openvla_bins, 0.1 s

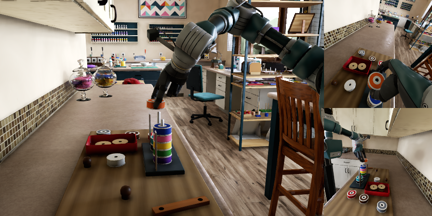R -17 -19 825, -40 90 17, -4 -21 98, 49, tips 15 14 124, 23 78 125, 7 78 125, -10 42 56, -22 42 51. Base. Camera 366, 0 -98 -22

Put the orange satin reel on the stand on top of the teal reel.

129 129 143 128 127 128 91 128 128 128 128 128 128 128 128 128 128 128 128 128 128 128 128 128 128
